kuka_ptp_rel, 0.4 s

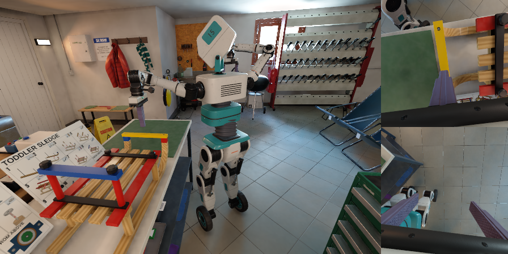R joints -3 131 33 110 -41 97 -143, 321 -300 367, 0 0 -100, 0 -100 0, 128. L joints 112 43 60 111 -110 -97 73, -28 585 239, 0 0 -100, -80 60 0, 0. Torso joints 388. Base. Camera -947 746 602, 82 -41 -40, -46 -89 -4

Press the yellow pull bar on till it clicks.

L: PTP_REL {A1 -1.40, A2 -0.07, A3 4.65, A4 1.95, A5 2.17, A6 3.38, A7 -0.31}
